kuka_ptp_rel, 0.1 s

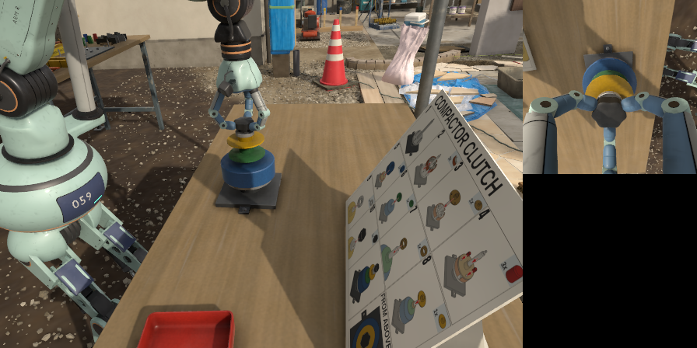R joints -13 21 89 -3 60 -148, 496 117 170, 0 0 -100, -95 30 0, 36, tips 0 -27 132, 22 13 132, -22 12 132. Torso joints 216. Base. Camera 838 -500 480, -38 76 -52, 91 41 -6

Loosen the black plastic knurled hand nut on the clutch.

PTP_REL {A1 -0.01, A2 0.17, A3 -0.18, A4 0.05, A5 0.12, A6 -3.31}
GRIP(21.0)
